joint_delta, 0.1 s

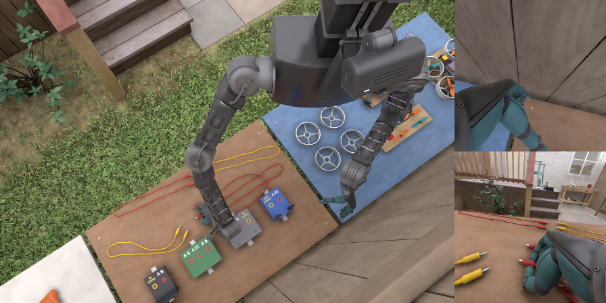R joints 38 33 -79 55 47 -93 -157, 398 -437 -4, 13 -43 -89, -95 -31 1, 5, tips 18 32 106, 18 61 108, 6 43 74, -10 40 66. L joints -9 23 -33 124 -4 -82 116, 397 106 173, 25 -58 -78, -44 -78 44, 96, tips 15 12 123, 21 -106 124, 4 -106 125, -13 -107 122. Torso joints 547. Base. Camera 545 -295 1530, -28 -1 -96, 2 100 -2

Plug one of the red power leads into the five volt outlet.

R499498499494500503499496t500502500i501495500m500500499r500500500 L500500500501500499500500 B500500500
